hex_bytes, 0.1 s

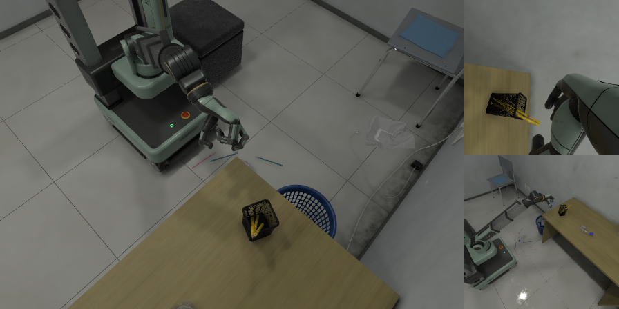R -5 666 381, -7 63 -77, 98 -9 -16, 29, tips 16 16 107, 16 78 108, 6 43 74, -10 40 66. Camera 1624, 3 87 49, 100 -3 0

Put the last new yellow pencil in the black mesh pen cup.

done
